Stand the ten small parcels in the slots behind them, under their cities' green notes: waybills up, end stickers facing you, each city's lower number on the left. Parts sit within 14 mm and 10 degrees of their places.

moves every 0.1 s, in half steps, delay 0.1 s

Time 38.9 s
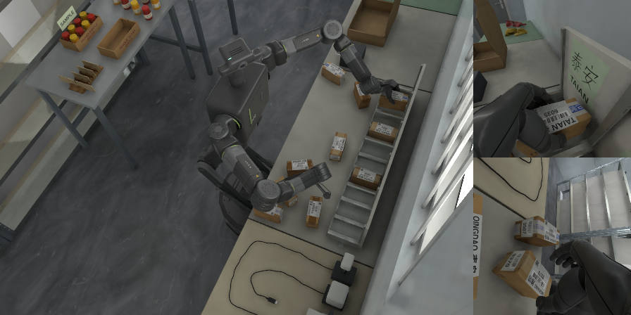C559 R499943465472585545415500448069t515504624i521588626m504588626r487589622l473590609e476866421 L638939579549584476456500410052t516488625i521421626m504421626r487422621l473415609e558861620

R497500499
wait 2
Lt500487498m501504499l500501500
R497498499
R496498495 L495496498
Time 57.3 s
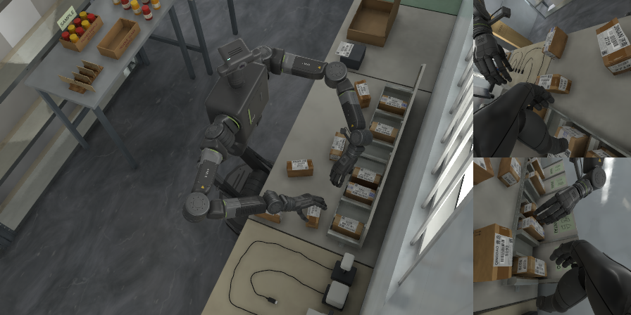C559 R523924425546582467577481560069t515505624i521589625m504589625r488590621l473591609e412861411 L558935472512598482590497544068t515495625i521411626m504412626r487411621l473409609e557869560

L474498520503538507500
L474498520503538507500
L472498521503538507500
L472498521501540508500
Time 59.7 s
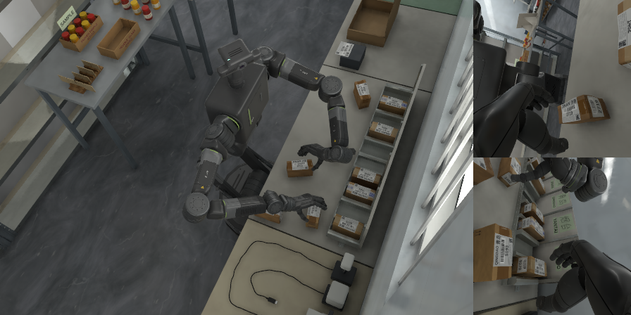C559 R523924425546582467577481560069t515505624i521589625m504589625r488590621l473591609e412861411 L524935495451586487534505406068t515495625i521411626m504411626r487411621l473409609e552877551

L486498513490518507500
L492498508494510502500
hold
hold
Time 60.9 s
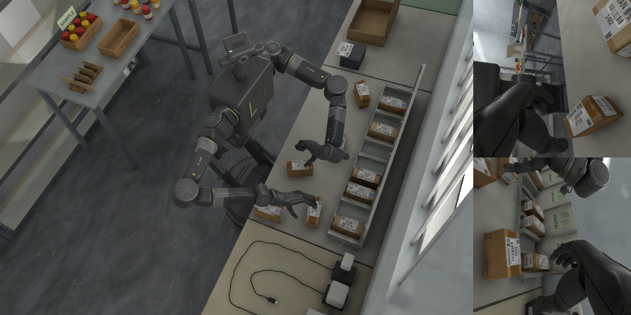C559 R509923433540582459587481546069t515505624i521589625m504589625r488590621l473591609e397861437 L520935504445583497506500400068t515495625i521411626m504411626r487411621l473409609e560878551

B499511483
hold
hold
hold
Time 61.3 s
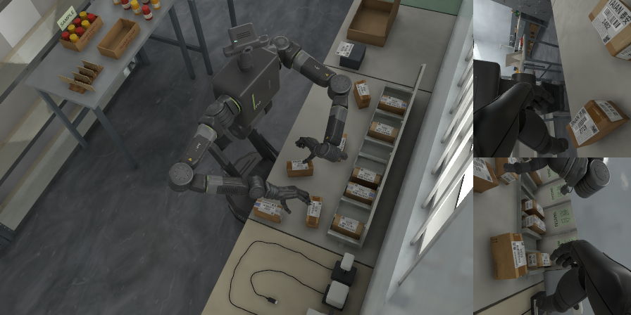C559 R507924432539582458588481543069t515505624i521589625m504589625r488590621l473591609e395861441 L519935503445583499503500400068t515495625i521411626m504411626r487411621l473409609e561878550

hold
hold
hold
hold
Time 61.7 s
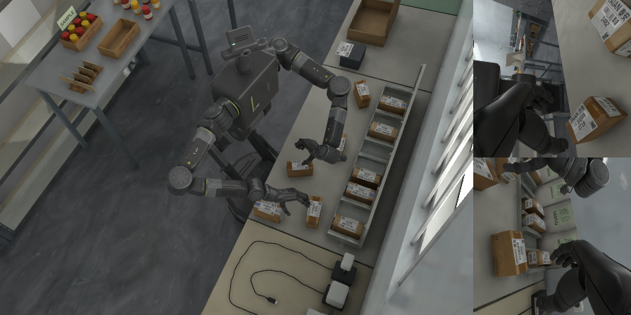C559 R507924432539582458588481543069t515505624i521589625m504589625r488590621l473591609e395861441 L519935503445583499503500400068t515495625i521411626m504411626r487411621l473409609e561878550

hold
hold
hold
L498518501
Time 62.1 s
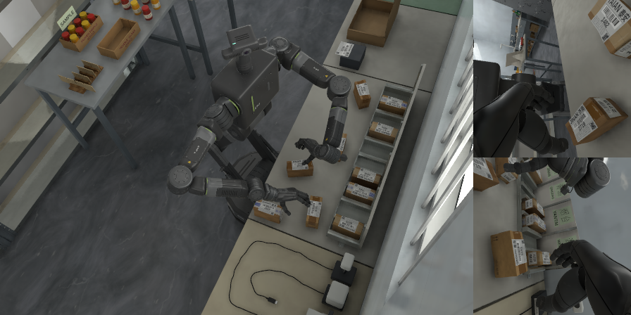C559 R507924432539582458588481543069t515505624i521589625m504589625r488590621l473591609e395861441 L519935502445584499503500400068t515495625i521411626m504411626r487411621l473409609e561878550

L495538498
L491556493
L490562491498500501500
L491564493e474548490
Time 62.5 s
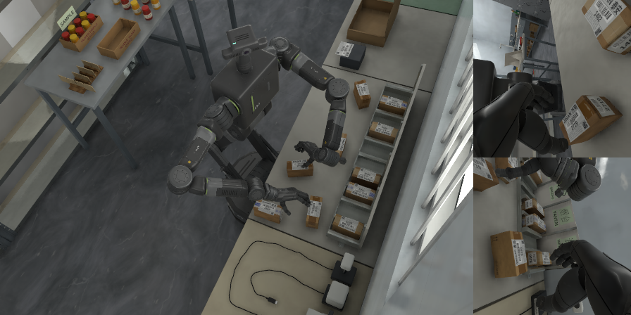C559 R507924432539582458588481543069t515505624i521589625m504589625r488590621l473591609e395861441 L518944501445583499503500400068t515495625i521411626m504411626r487411621l473409609e557884548

L494562496t500498500i500502500m500503500r500503500l500503501e473550492
L497552499t500496500i500504500m500505500r500505500l500505501e477538492
L499540503i500504500m500505500r500505500l500504500
L499522503t500497500i500504500m500505500r500505500
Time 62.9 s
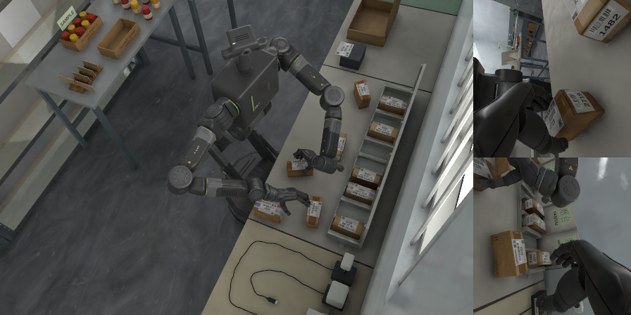C559 R507924432539582458588481543069t515505624i521589625m504589625r488590621l473591609e395861441 L517956500444583499503500400063t515493625i521414626m504415626r487415621l473414610e553892547

Lt500497500i500505500m500505500r500505500l499498499
Lt500497500m500505500r500505500l499497498
Lt500496500i500505500m500500499r500505500l499492498
Lt500501500i500505500r500505500
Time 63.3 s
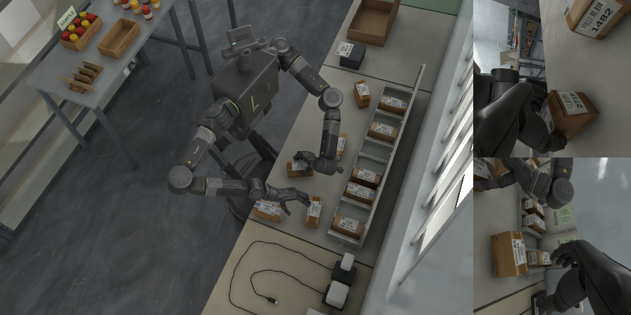C559 R507924432539582458588481543069t515505624i521589625m504589625r488590621l473591609e395861441 L517958500444583498503500400055t516490625i521419626m504420626r487420621l473417611e553892546

Li500501500r500499500
Lt500495500i500501500m500503500r500501500
Lt500488499i500503499m500505500
Lt500485499i500506499m500505500l500501500
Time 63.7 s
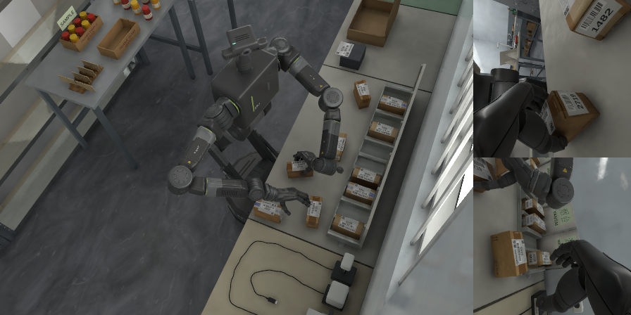C559 R507924432539582458588481543069t515505624i521589625m504589625r488590621l473591609e395861441 L517958500444583498503500400055t516490625i521421626m504420625r487421622l472409609e553892546

L502494504t500487499i500507499r500502500
L502472504t500487498i500508499m501505499r500503500
L502444506500498500500l500502500
L514418513500490500500
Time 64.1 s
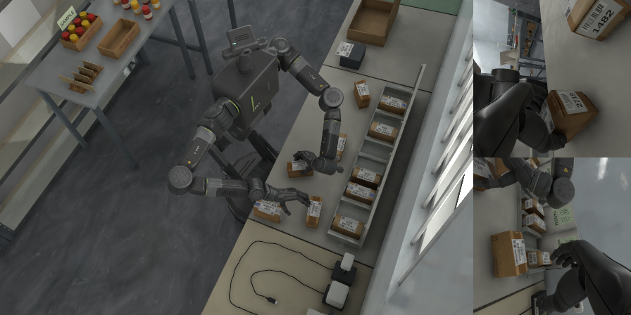C559 R507924432539582458588481543069t515505624i521589625m504589625r488590621l473591609e395861441 L517955500445583498503500400052t516488624i521421625m504421625r487421622l473411609e555890547

L529408522500478500500t499487499
L545420533500468500500
L551444537501464502500l500501500
L553466538501460502500
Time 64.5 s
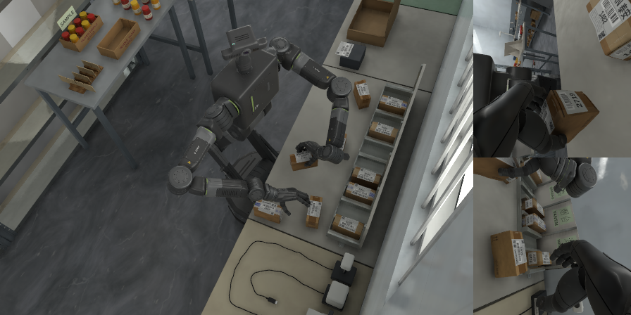C559 R507924432539582458588481543069t515505624i521589625m504589625r488590621l473591609e395861441 L524939504446584489520500402052t516488624i521421625m504421625r487421622l473413609e567883560

L553478538501460502500
L554486540500460500500r501503499l500501500
L552490541500460500500
L552492539498460501500
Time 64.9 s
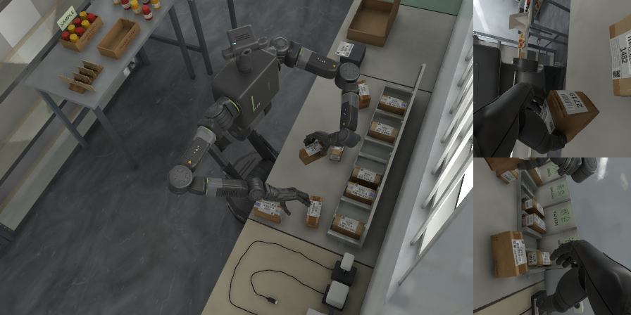C559 R507924432539582458588481543069t515505624i521589625m504589625r488590621l473591609e395861441 L535935511451583474547500412052t516488624i521422625m504421625r488422622l473414609e575882577

L552492539498462501500
L553492538501460502500r500502500l500501500
L551492537501460502500
L551492537500460500500
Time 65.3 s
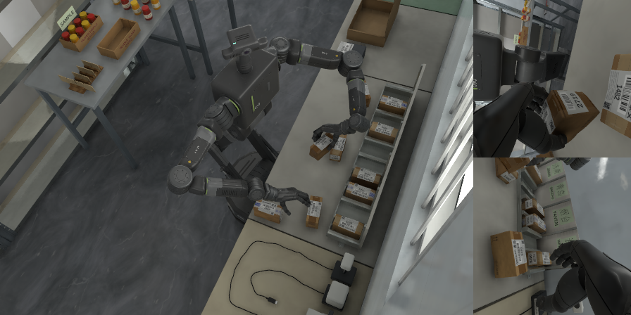C559 R507924432539582458588481543069t515505624i521589625m504589625r488590621l473591609e395861441 L547934518460583461570500429052t516488624i522422625m504421625r488422621l473415609e579881594

L552492539500462500500
L552492539500462500500l500501500
L551492537500460500500
L551492537500460500500
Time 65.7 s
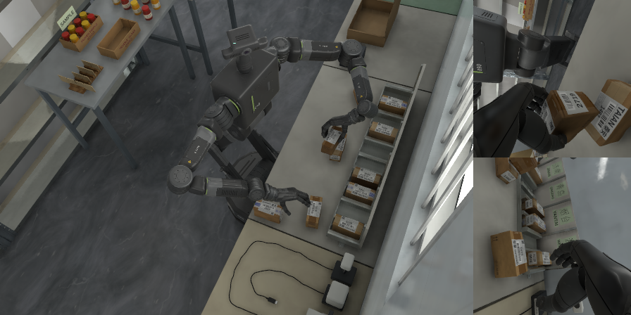C559 R507924432539582458588481543069t515505624i521589625m504589625r488590621l473591609e395861441 L558933525473583452587500451052t516488624i522422625m504421625r488422622l473416609e580880609

L551492537500460500500
L551490537499460498500
L553490536499460498500
L550492535500460500500
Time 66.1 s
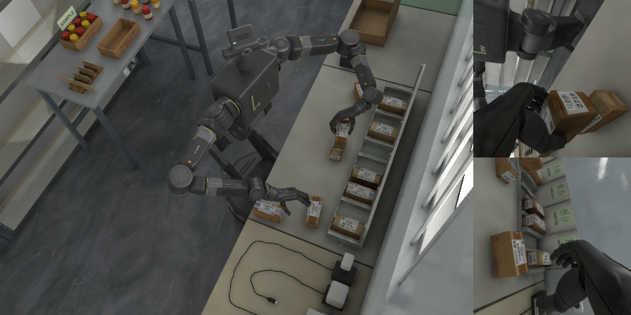C559 R507924432539582458588481543069t515505624i521589625m504589625r488590621l473591609e395861441 L571931532490583445598500482052t516488624i522422625m504421625r488422622l473417609e578878623

L550492535500460500500
L550492535500460500500
L550492535498460501500
L549492533498460501500
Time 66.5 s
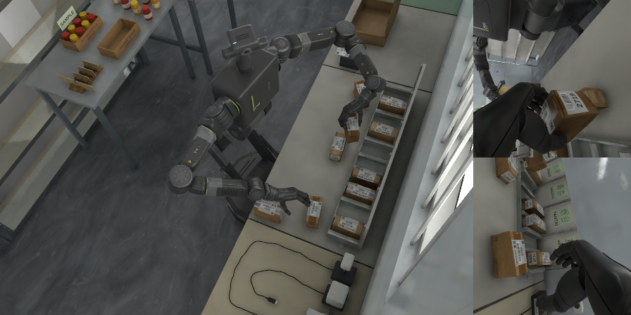C559 R507924432539582458588481543069t515505624i521589625m504589625r488590621l473591609e395861441 L581930539504583445600500508052t516488624i522422625m504421625r488422622l473417609e574876634

L551490532499460498500
L551492532501460497500
L551492532500460500500
L549492533500460500500
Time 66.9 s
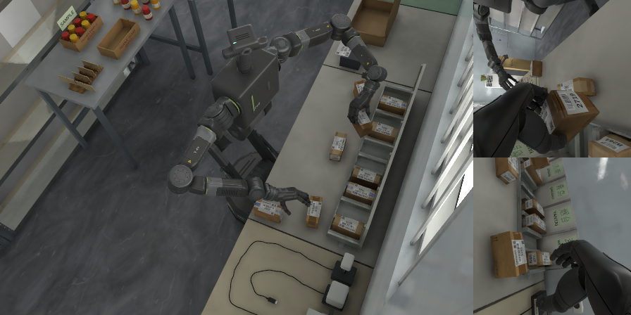C559 R507924432539582458588481543069t515505624i521589625m504589625r488590621l473591609e395861441 L592929545520583448593500536052t516488624i522422625m504421625r488422622l473417609e570874643

L551492532500460500500
L550492531499462498500
L550492531499460498500
L550492531500460500500
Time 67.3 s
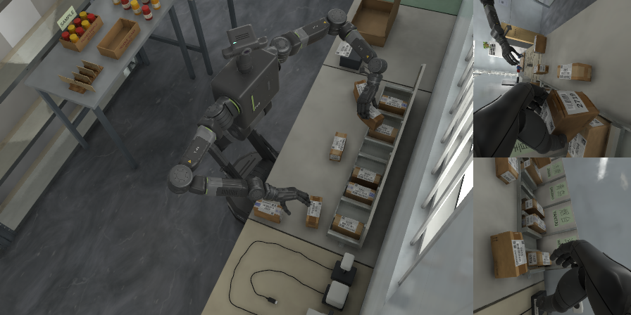C559 R507924432539582458588481543069t515505624i521589625m504589625r488590621l473591609e395861441 L603928552534583456580500560052t516488624i522422625m504421625r488422622l473417609e567872649

L552496530500460500500
L554502529500460500500
L555512526500462500500
L557534521500466500500e503498497
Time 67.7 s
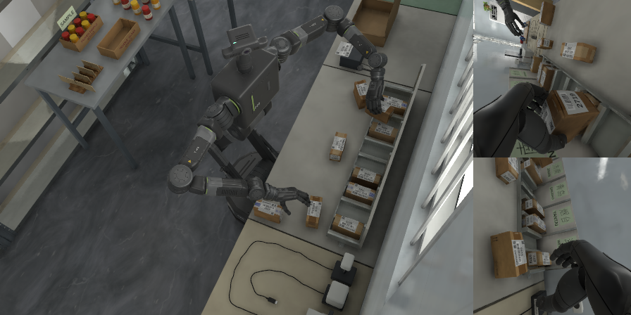C559 R507924433539582458588481543069t515505624i521589625m504589625r488590621l473591609e395861441 L615928558545583467559500581052t516488624i522422625m504421625r488422622l473417609e565871652

L553552512499472498500
L540558502499482498500
L523552497
L509530496
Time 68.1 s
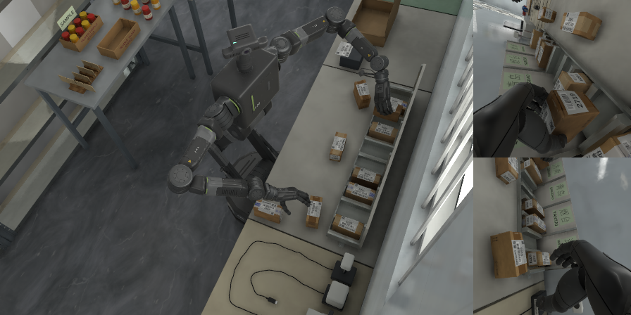C559 R507924433539582458588481543069t515505624i521589625m504589625r488590621l473591609e395861441 L625939561550583475544500590052t516488624i522422625m504421625r488422622l473417609e567874648

hold
hold
hold
hold
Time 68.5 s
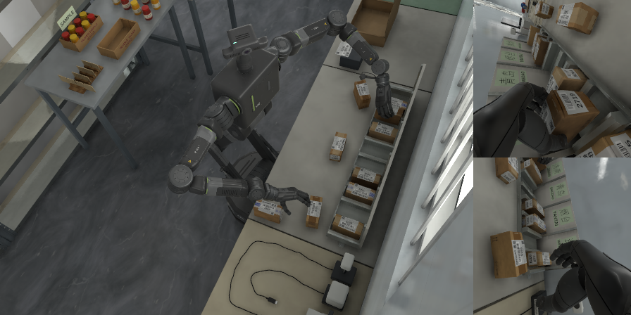C559 R507924432539582458588481543069t515505624i521589625m504589625r488590621l473591609e395861441 L626942560550583475545500590052t516488624i522422625m504421625r488422622l473417609e567875647

hold
hold
L497496499
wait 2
L499498498
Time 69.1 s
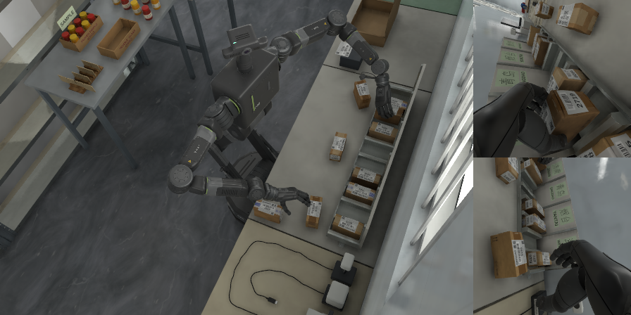C559 R507924432539582458588481543069t515505624i521589625m504589625r488590621l473591609e395861441 L626942560550583475545500590052t516488624i522422625m504421625r488422622l473417609e567874648

hold
hold
L504516498
L508536494
L507550495
